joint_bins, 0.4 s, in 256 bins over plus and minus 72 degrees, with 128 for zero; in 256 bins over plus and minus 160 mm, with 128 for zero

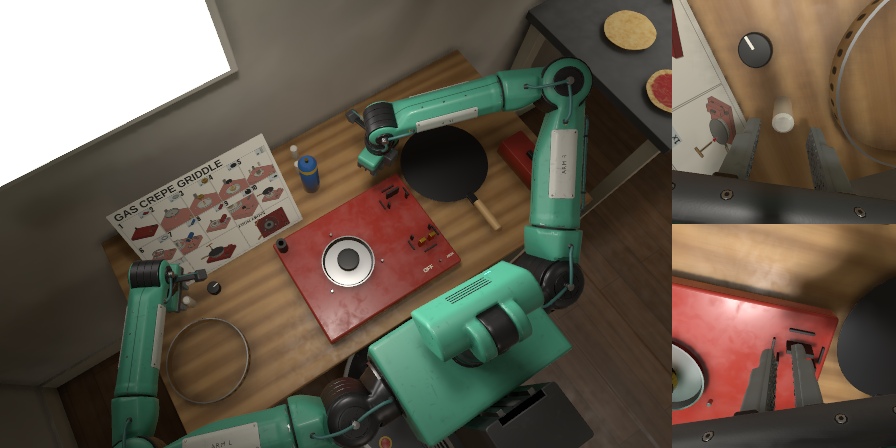R joints 123 33 -112 108 -65 79 -135, 527 -119 191, 0 0 -100, 38 -93 0, 15. L joints 113 73 -115 103 -85 86 -92, 531 473 83, -1 1 -100, -87 50 1, 42. Torso joints 599. Base. Camera 74 235 1280, 33 -16 -93, -52 -85 -4

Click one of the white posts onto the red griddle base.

128 128 128 128 128 128 128 34 124 128 127 128 126 123 128 98 128 128 128 128
